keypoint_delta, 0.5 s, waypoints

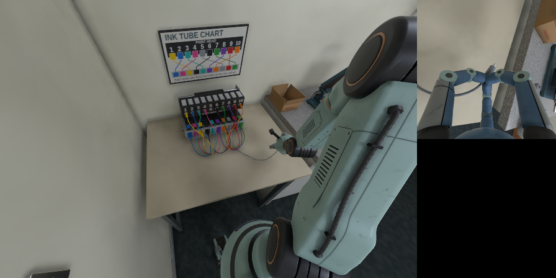R 374 609 453, 17 76 63, 94 -32 13, 1, tips 0 -9 133, 5 3 131, -8 6 133. Base. Head -14 52. Camera 1556, 0 78 62, 100 0 0

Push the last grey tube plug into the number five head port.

R355427548471489515461491520t500510493i490494492m512491490 B500500500
